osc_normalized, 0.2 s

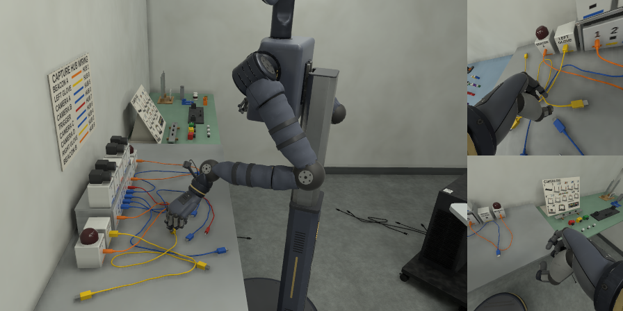R 264 -371 241, 19 49 -85, 93 -36 0, 17, tips 17 24 106, 17 69 108, 6 43 74, -10 40 66, -21 39 60. L 260 365 65, 12 -5 -99, -48 -88 -1, 10, tips 15 -29 124, 15 -64 125, 7 -44 74, -10 -40 66, -21 -39 59. Base. Camera -223 1288 776, 28 -87 -40, -94 -33 5

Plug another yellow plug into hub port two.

[0.000, 0.000, 0.000, 0.000, 0.000, 0.000, 0.64, 0.000, 0.000, 0.000, 0.000, 0.000, 0.000, 0.000, 0.000, 0.000, 0.000, 0.000, 0.000, 0.000, 0.000, 0.000, 0.117, -0.060, 0.016, 0.167, -0.006, -0.026, 0.68, 0.000, 0.013, 0.000, 0.000, -0.013, 0.000, 0.000, 0.000, 0.000, 0.000, 0.000, 0.000, 0.000, 0.000, 0.000, 0.000, 0.000, -0.001]
